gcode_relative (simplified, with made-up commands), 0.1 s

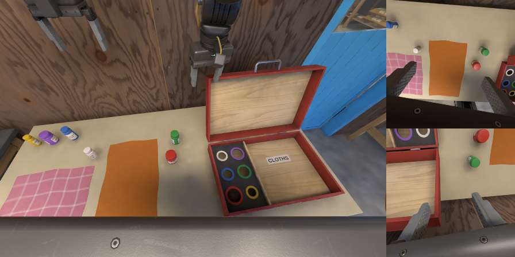R 537 -40 381, 12 8 -99, -32 95 4, 70. L 552 312 484, 0 0 -100, 0 -100 0, 110. Base. Head 0 54. Camera 124 0 675, 59 0 -81, 0 -100 0

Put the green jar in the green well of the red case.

T1 G91 G1 X-7.9 Y11.8 Z-19.0 A0.6 B-1.2 C3.1 S70.0
